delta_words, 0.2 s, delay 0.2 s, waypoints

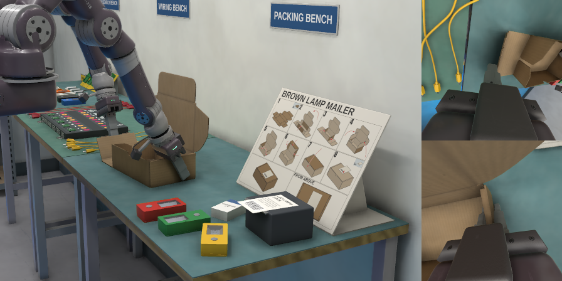R -80 522 1634, 40 88 27, 56 0 -83, 14. L -319 480 1913, 22 92 -32, 54 -38 -75, 0. Base. Camera 546, 0 25 97, 100 0 0

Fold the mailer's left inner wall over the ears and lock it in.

R down 9 away 1 tipaway 1 tipright 1 close 2 L right 11 down 4 near 12 tipnear 2 tipright 1 open 1 B501501499
